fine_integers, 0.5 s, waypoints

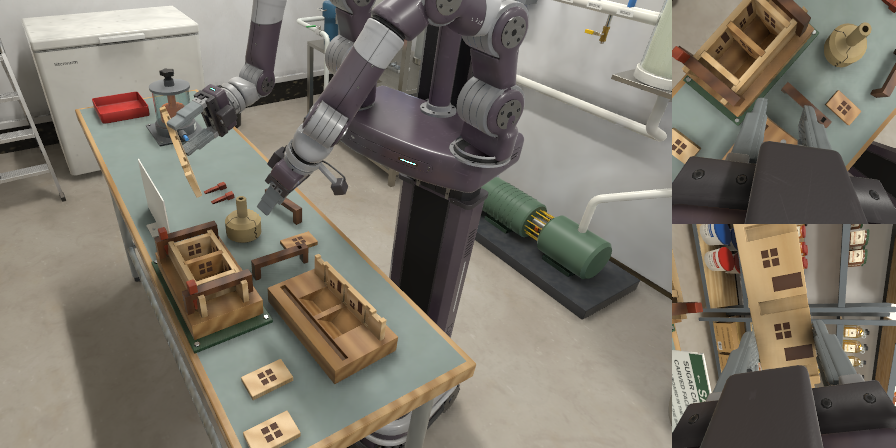R 506 -256 320, 95 5 -31, 30 7 95, 59. L 450 -42 236, 16 -49 -86, -96 -29 -2, 36. Base. Camera 982 615 782, -60 -55 -58, -69 72 3
50561,-25560,31977,13595,15056,10485,5913,44972,-4196,23613,22135,-16547,6273,3619,0,0,0

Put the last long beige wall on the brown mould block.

52127,-19916,29956,8541,18279,10089,4914,44916,-4057,23878,22134,-16549,6274,3619,8,-2,1
